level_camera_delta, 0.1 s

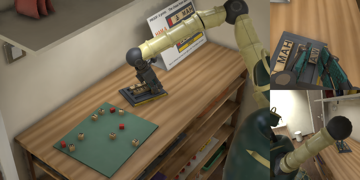R 104 1097 1503, 43 87 25, 51 0 -86, 28. Base. Camera 1150, 0 60 80, 100 0 0

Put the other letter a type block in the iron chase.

R500500500500500500508 B500500500
